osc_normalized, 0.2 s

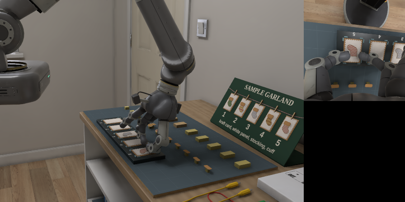R 462 -76 37, -32 -1 -95, -31 95 10, 20, tips 0 -23 158, 30 124 157, 0 20 161, -30 125 157. Base. Camera 334 -977 427, 15 95 -26, 99 -15 2

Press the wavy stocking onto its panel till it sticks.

[-0.031, 0.044, 0.010, 0.045, -0.165, 0.000, 0.74, 0.000, 0.000, 0.000, 0.000, 0.000, 0.000, 0.000, 0.000, 0.000, 0.000, 0.000, 0.000, 0.000, 0.000, 0.000]
